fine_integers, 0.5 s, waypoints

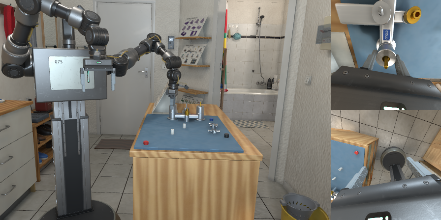R 452 61 1144, 0 0 -100, 0 -100 0, 110. L 69 620 953, 0 -1 -100, 79 -62 0, 49. Base. Camera 1547 -173 1292, -87 44 -21, 44 90 3
45244,6084,114406,31411,5,-4,11000,6875,62004,95318,28219,13708,-97,4875,0,0,0

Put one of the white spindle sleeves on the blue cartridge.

45256,6096,114394,31413,5,-6,11000,6855,61973,96262,28227,13705,-90,5975,-15,-12,1
